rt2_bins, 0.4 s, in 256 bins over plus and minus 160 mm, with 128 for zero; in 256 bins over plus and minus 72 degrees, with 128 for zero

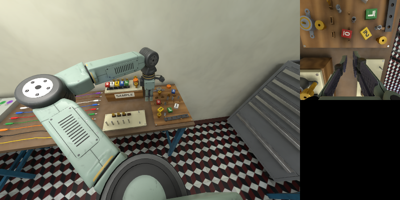R 667 -53 78, -1 1 -100, -100 -2 1, 16. Base. Head -7 47. Camera 235 -10 517, 68 -8 -73, -12 -99 0

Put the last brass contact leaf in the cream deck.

0 160 49 128 128 128 128 221 128 128 128 128 128
